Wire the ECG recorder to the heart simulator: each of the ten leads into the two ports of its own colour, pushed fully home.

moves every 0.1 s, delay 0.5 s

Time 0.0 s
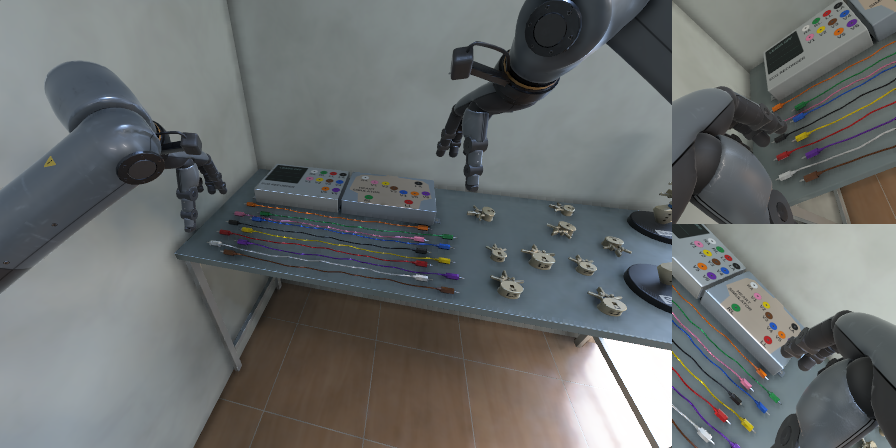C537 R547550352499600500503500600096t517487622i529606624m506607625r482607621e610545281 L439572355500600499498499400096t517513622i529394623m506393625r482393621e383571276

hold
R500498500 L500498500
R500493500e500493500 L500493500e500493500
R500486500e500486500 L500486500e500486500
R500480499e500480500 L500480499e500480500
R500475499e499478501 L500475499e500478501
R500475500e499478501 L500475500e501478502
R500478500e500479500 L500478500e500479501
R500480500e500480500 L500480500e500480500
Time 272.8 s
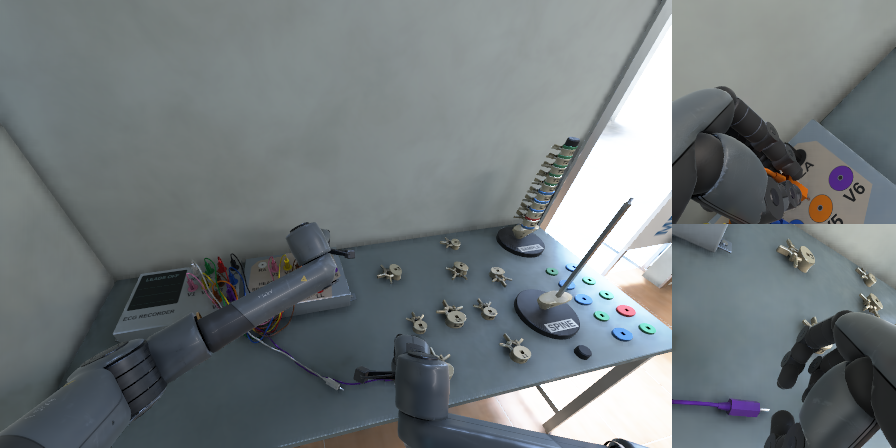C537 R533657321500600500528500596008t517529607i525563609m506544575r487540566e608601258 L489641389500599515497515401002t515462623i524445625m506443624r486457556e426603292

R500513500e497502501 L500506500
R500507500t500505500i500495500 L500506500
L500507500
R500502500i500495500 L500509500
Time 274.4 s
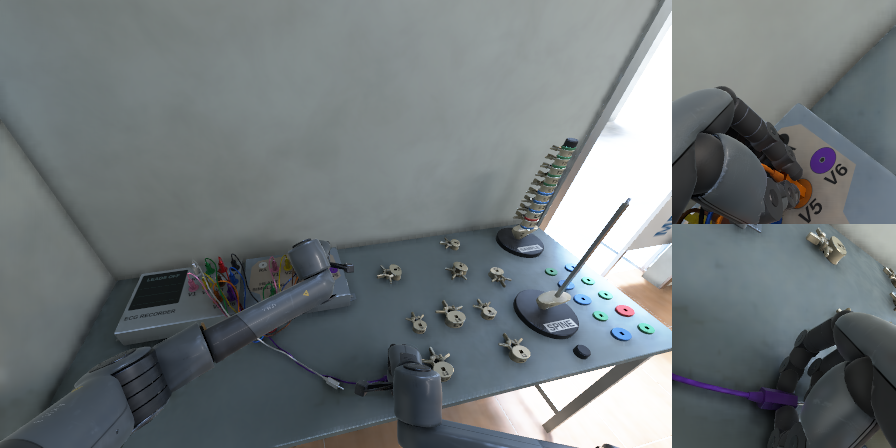C537 R532670324500600500521500598000t516534606i525557607m506544570r487540562e606604259 L489650390501599517497517401001t514461622i524445625m506442624r486457556e427605291

R501503504
R501503505m500501498r500501499
hold
hold
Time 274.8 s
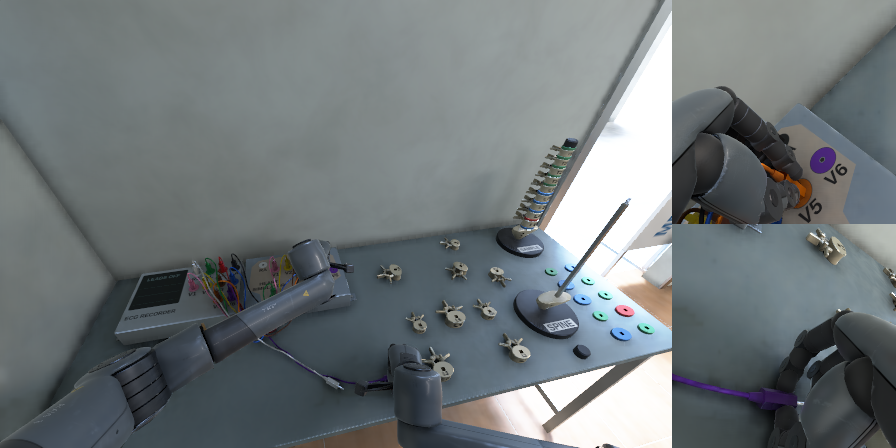C537 R532670324500600500521500598000t516534607i525557608m506544566r487541558e606604259 L489650390501599517497517401001t514461622i524445625m506442624r486457556e427605291

R501495495 L499508501i499518492m500517492
R502486486 L499500501t506476489i499513494m500513494r500501502
R497473482499500502500 L499499501t504493497i500501498m500503498r500502506
R491463483498499504500e509490498 L499498501t503508501i501491500m500494500r500501506
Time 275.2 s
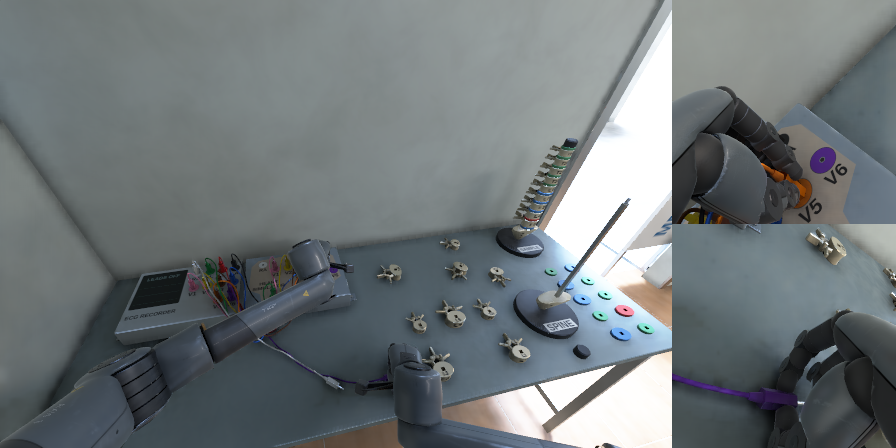C537 R532670325500600500521500598001t516534607i525557608m506545564r487542557e606604259 L489650390501599517497517401001t514461622i524445625m506442624r486457556e427605292

R482460496496498508500e504490508 Lt502511501i501489500m500492500r500501506
R476465511494498512500e499493514 L500495500t502512501i501489500m500492500r500501505
R475472521493498515500 L499487499t500507501i501494500m500496500r500501504
R477478524493497516500 L498475496t500502500i500499500m500499500
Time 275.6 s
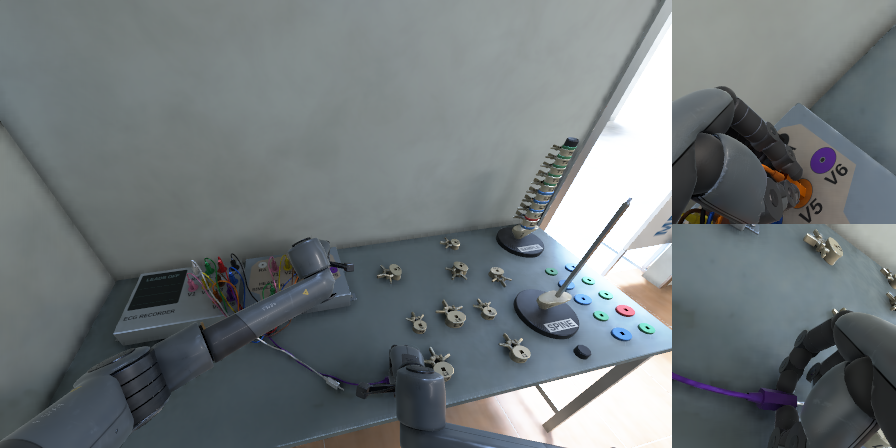C537 R533666319500600500521500598001t516534607i525557608m506545563r487542557e609602255 L489649389500599515497515401002t514461622i524445625m506442624r487458558e427605290

R479483525493497517500 L497463488501500498500
R480485525493497517500 L494457479501501495500t500499500e477497493
R480486526493497516500 L492462474502501490500e470501485
R479488527493497516500 L490471473504502485500
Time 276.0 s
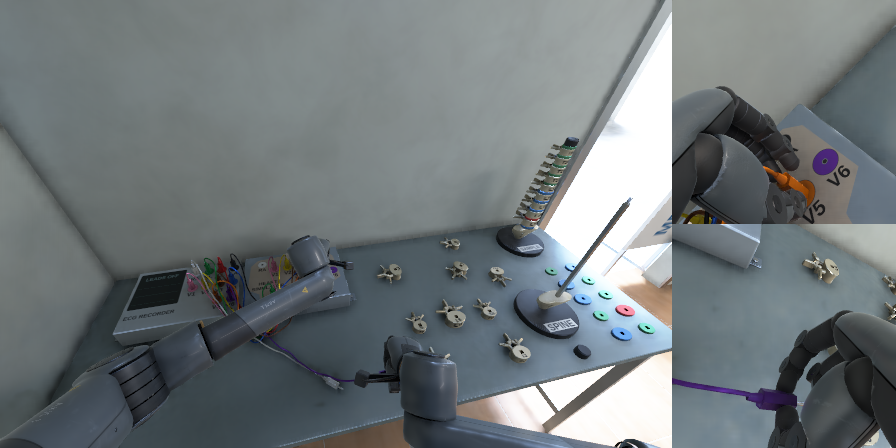C537 R523649320483598492517511598001t516534607i525557608m506545563r487542557e609599260 L488647389500599515497515401024t517473623i525432624m506433624r487460566e426604290

R478489530493498516500 L490479473505502482500
R476488532494498516500 L491484475504502482500
R475488535495498514500 L492487476504502482500
R474489536495498512500 L492489476505502482500
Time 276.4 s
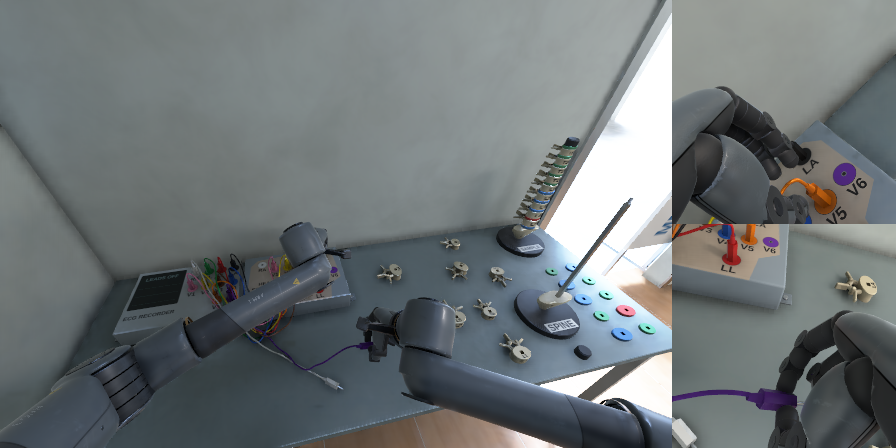C537 R514642330463591482509523597001t516534607i525557608m506545563r487542557e606598266 L487632383506598517498517401023t517473623i525433624m506433624r487460567e417604287

R478491530497499508500 L492491475505502481500
R485495521499500503500 L492492473505503481500
R493497510t504511495r500501500 L493493467505503482500
R498499502 L494494464504502483500
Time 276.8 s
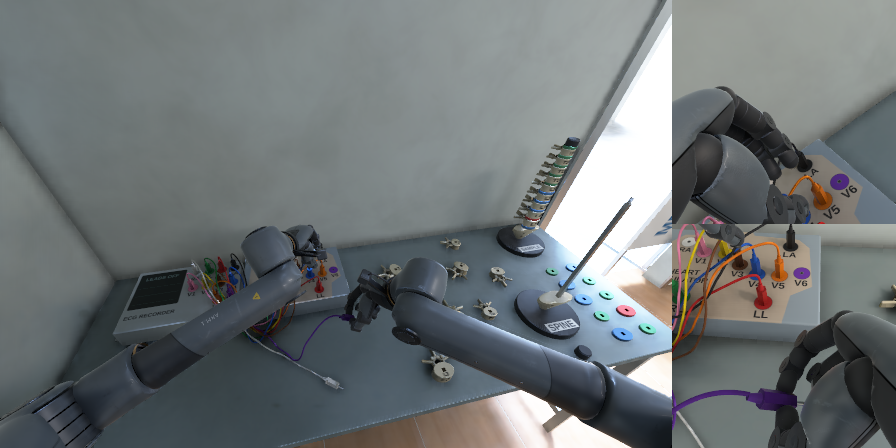C537 R503637343444577471498534594001t516534607i525557608m506545563r487542557e599598275 L484622372531592523500524403023t517473623i525433624m506433624r487460567e406609273

L499499469503501488500
L504504478502501494500
L504505489
hold
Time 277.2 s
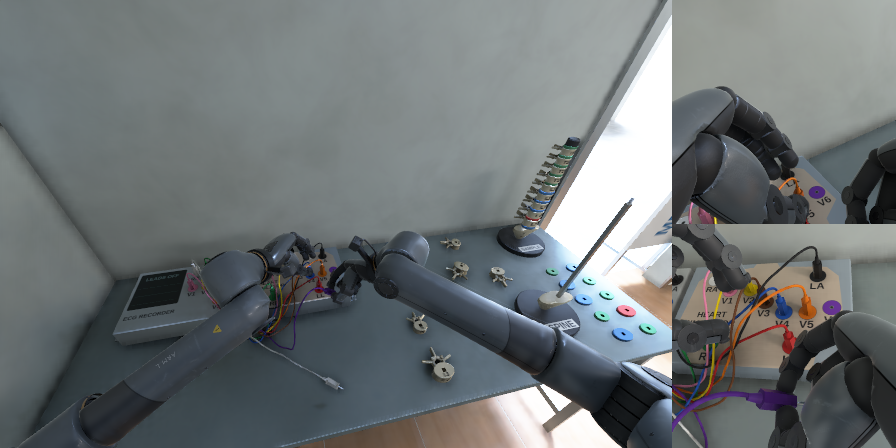C538 R495633354437570467493538592001t516534607i525557608m506545563r487542557e592598282 L482618361556578528504531405023t517473623i525433624m506433624r487460567e400614254

hold
hold
hold
hold
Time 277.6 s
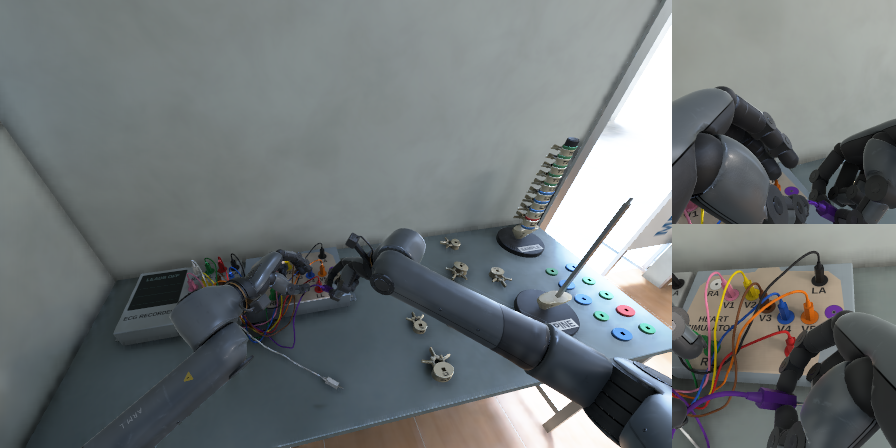C537 R495633354437571467494538592001t517534607i525557608m506545563r486543557e591598283 L482617349567568530508534406023t517473623i525433624m506433624r487460567e400617242

hold
R500499498
hold
R500499499
hold
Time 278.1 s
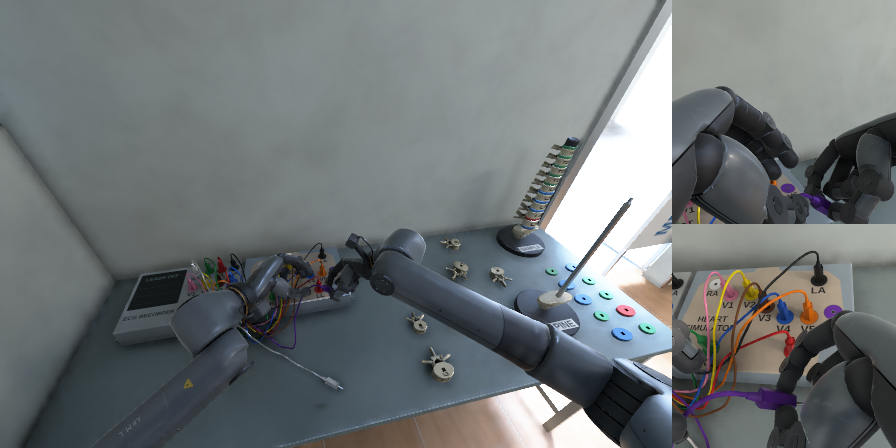C537 R495633354437571467494538592001t517534607i525557608m506545563r486543557e591598282 L482618349567568530507534406023t517473623i525433624m506433624r487460567e400617242

hold
L504505501503502500500
L509511503506505501500
L512514504507506501500
L513515504507505501500
